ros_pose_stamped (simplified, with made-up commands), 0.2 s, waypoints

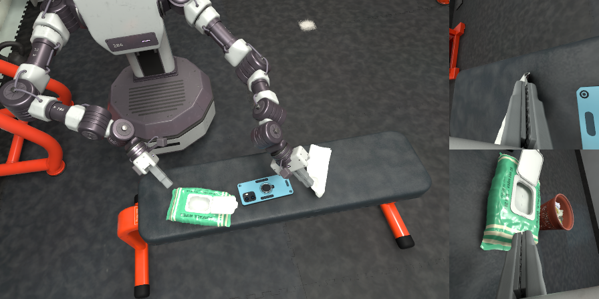R 674 80 466, 64 51 -58, 64 7 77, 0. L 738 514 433, 54 55 -64, -19 -66 -73, 2. Camera 1094 235 1301, -53 3 -85, 16 98 -7
right_pose: {position: {x: 0.6744, y: 0.0796, z: 0.4661}, orientation: {x: 0.518, y: 0.721, z: 0.444, w: 0.123}}
right_gripper: {position: 0.0000}
left_pose: {position: {x: 0.7378, y: 0.5139, z: 0.4333}, orientation: {x: -0.883, y: 0.198, z: -0.227, w: 0.361}}
left_gripper: {position: 0.0015}

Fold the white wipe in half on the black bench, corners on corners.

right_pose: {position: {x: 0.6744, y: 0.0796, z: 0.4660}, orientation: {x: 0.518, y: 0.721, z: 0.444, w: 0.123}}
right_gripper: {position: 0.0004}
left_pose: {position: {x: 0.7432, y: 0.5029, z: 0.4182}, orientation: {x: -0.877, y: 0.273, z: -0.197, w: 0.342}}
left_gripper: {position: 0.0010}
